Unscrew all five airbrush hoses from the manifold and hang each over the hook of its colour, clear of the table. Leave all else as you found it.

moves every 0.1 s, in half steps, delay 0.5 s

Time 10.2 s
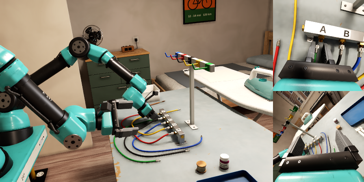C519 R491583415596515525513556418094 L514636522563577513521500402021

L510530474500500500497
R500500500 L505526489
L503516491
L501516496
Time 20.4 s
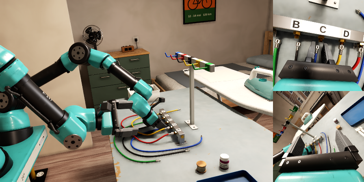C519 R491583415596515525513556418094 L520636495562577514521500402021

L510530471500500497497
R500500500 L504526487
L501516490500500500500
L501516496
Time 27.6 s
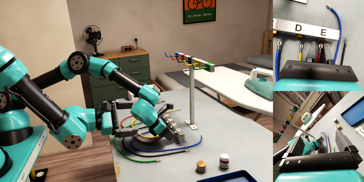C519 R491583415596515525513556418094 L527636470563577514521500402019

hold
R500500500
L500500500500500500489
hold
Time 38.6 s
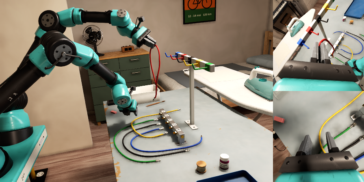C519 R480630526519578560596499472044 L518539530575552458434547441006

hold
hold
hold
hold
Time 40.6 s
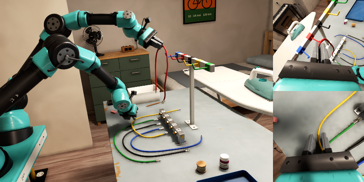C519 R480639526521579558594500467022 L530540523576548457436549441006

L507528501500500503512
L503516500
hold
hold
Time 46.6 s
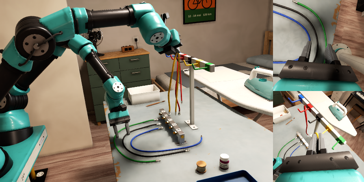C519 R538539475550549571586466463006 L471629465518578440403503474042

hold
hold
hold
hold
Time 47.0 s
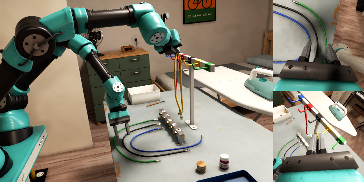C519 R538539475550549571586466463006 L471629465518578440403503474042

hold
hold
hold
hold
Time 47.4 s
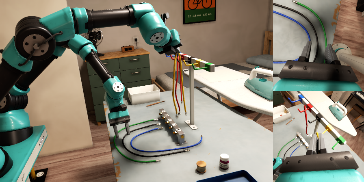C519 R538539475550549571586466463006 L471629465518578440403503474042

hold
hold
hold
hold
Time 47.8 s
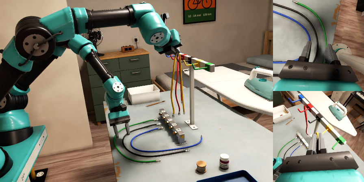C519 R538539475550549571586466463006 L471629465518578440403503474042

hold
hold
hold
hold
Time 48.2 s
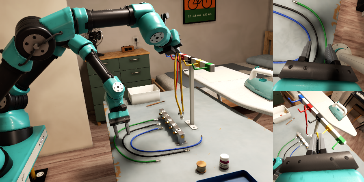C519 R538539475550549571586466463006 L471629465518578440403503474042

hold
hold
hold
hold
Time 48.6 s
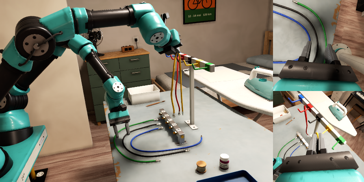C519 R538539475550549571586466463006 L471629465518578440403503474042

hold
hold
hold
hold
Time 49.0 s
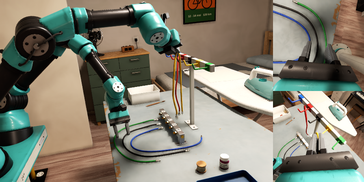C519 R538539475550549571586466463006 L471629465518578440403503474042

hold
hold
hold
hold
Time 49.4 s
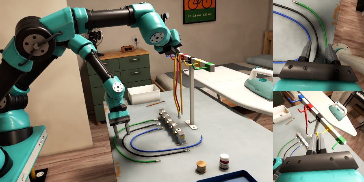C519 R538539475550549571586466463006 L471629465518578440403503474042

hold
hold
hold
R509502503 L499506501500500503480
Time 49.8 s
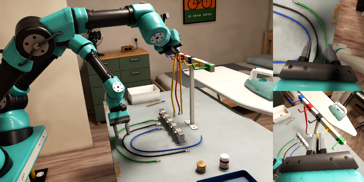C519 R538539475550549571586466463006 L471629465518578440403503474042

R520504505500502497500 L494512503
R536508509503504494500 L492524509500504503500
R550506511504506493500 L489534512
R557516515503506491500 L492540509500502503500
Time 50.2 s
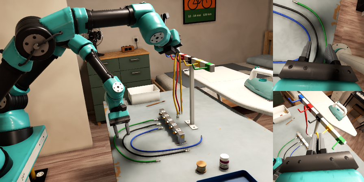C519 R538539475550549571586466463006 L471629465518578440403503474042

R553520514504504490500 L493538504501502501500
R541534509 L499530501
R527542506501502501500 L500520500500500500478
R513538504499502504500 L500510500
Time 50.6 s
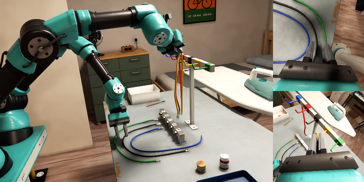C519 R543540476553547571585464461006 L470633466516578440403501475022

R504528501497500503511
R500514500499500501500
R500504500
hold
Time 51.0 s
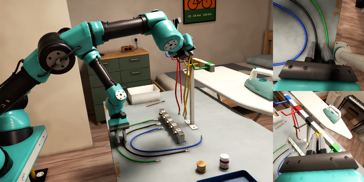C519 R554546479556544570582461458006 L469640467515579440403500476022

hold
hold
hold
hold
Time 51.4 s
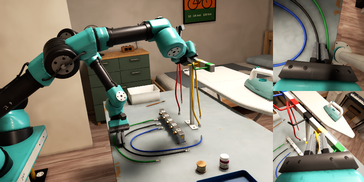C519 R555551479556545569583462458017 L469641467514579440403500476006

hold
hold
hold
hold
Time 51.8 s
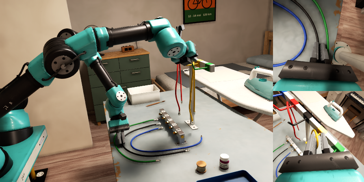C519 R555551479556546569583462458017 L469641467514579440403500476006

hold
hold
L507486501500500497500
L516466504498500493500
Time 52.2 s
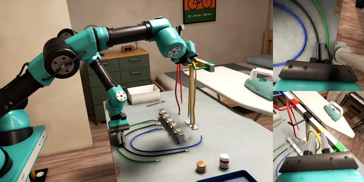C519 R555551479556546569583462458017 L469641467514579440403500476006

L520438505498500490500
L526418508498498487500
L534400510501496484500
L542388514499496483500
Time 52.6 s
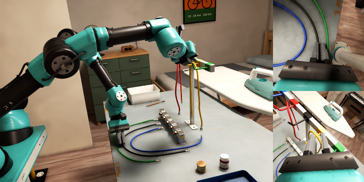C519 R555551479556546569583462458017 L469641467515579440403500476006

L547382514499496483500
R497498497 L549386515499494483500
R484490488500500503500 L553382517499492483500
R467480477499498504500 L553386519498492482500
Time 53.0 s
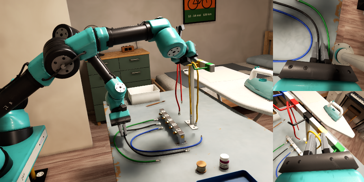C519 R555551479556546569583462458017 L474626469522577439403508475006

R441476461496496507500 L556390519498492482500
R415478451495496509506 L559388522498490482500
R399488450495494509500 L562392525498488482500
R391506453495492509509 L565398530499486483500
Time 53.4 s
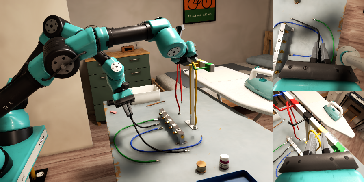C519 R554550479556546569583463458017 L484600472534573441406520471006

R386522461493490510500 L571402539499486483500
R385536474493490510505 L577406547497484483500
R391556497493488510500 L583418555497480483500
R399570512493486510505 L583426558498480484500
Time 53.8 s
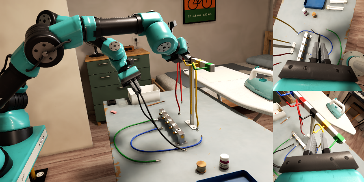C519 R539546470552550569586466461023 L497576477547567442412532465006

R409584527492484512500 L577440558497482486500
R415588535492484512504 L567454554497484486500
R416592540492484512500 L551470545497488489500
R419592537492486509500 L534482529497494492500
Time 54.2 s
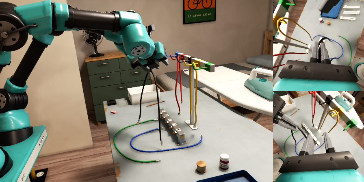C519 R515551462544556570590470468033 L513554486561559448421541455006

R423594535490486510500 L519490515498496493500
R429596529492486512500 L507500504500498497500
R431600524492488512500
R436604519491488513500
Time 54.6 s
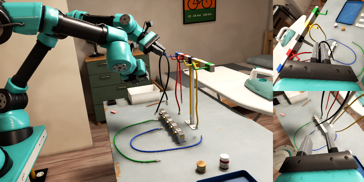C519 R495569468531563571595475480042 L529542498573552455432548445006

R438608516491490513500
R445612512491492513500
R452610507491492513500
R460604501492494512500
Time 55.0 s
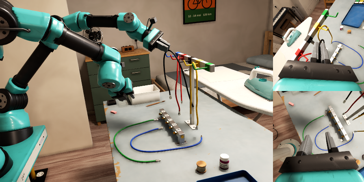C519 R478590475519569570598482491042 L532541501575549456435549443006

R470582500493496510500
R482554499496498507500
R492528500
R497508500
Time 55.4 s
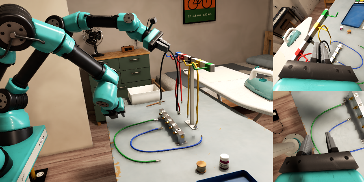C519 R465614478508575565600491499042 L532541501575549456435549443006

hold
hold
R500500500
hold
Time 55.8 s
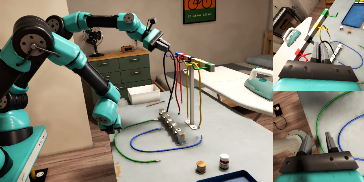C519 R459630478501578563600497502042 L532541501575549456435549443006

hold
hold
hold
hold
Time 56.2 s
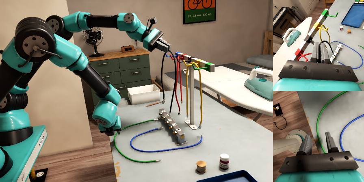C519 R459630478501578563600497502042 L532541501575549456435549443006

hold
hold
hold
hold
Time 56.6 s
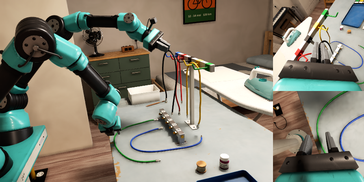C519 R459630478501578563600497502042 L532541501575549456435549443006

hold
R500502500500500500480
R500506500499500501500 L509500503
R500512497 L520500505500498497500
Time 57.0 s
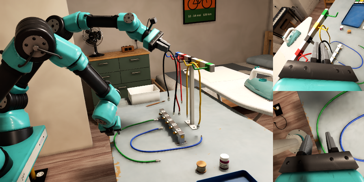C519 R459630478501578563600497502042 L532541501575549456435549443006

R500524497499498504500 L536500509500496494500
R498534496 L547498511498494493500
R500538497499500501500 L554506512497494492500
R500538497 L553512511497494492500
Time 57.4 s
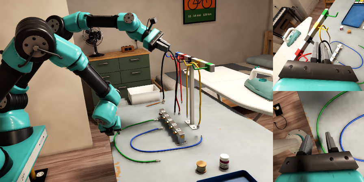C519 R459631478501578562600497502035 L532541501575549456435549443006

R500526500 L540530510
R500518500500500500478 L524540506501498501500
L511536505502498504500
L504524501500500503511
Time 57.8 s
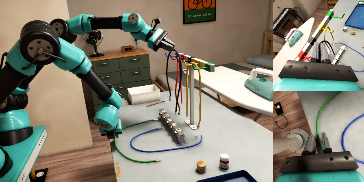C519 R459636478499579562600500503022 L541541503579546458438551440006

hold
R501502501500500500500 L500504500
hold
hold
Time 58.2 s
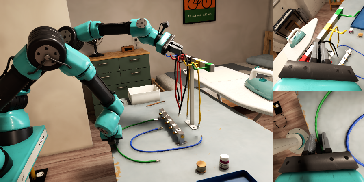C519 R459641477499579561600500503013 L548547505580545460440552439006

hold
hold
hold
hold
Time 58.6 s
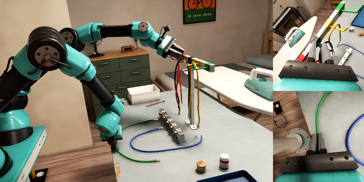C519 R459642477498579561600500503005 L549550505580545460440551439017

hold
hold
hold
hold
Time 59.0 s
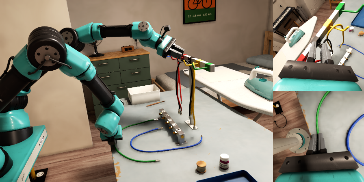C519 R459642477498579561600500503005 L549550505580545460440551439017

hold
hold
hold
R509486503501500496500
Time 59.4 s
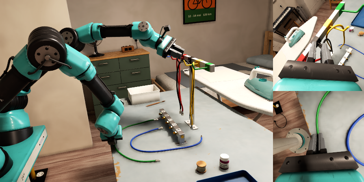C519 R459642477498579561600500503005 L549550505580545460440551439017

R517466502504502493500
R526442502505502491500
R533424503505502489500
R541404503509504487500
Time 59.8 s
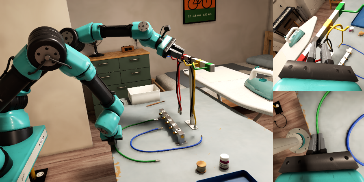C519 R459642477498579561600500503005 L549550505580545460440551439017

R547392503511506488500 L497498500
R554386501512508490500 L482490505500500503500
R557390501512506490500 L461480510500502506500
R562390501514506488500 L431474509500504508500
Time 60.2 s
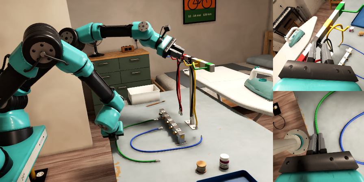C519 R463632478503577564600494501005 L549550505580545460440551439017

R565392501514508488500 L406478510500504511506
R565394501512508490500 L388488505498504514500
R569396499512508490500 L381506498495504517509
R575398496512508490500 L383524484495504517500
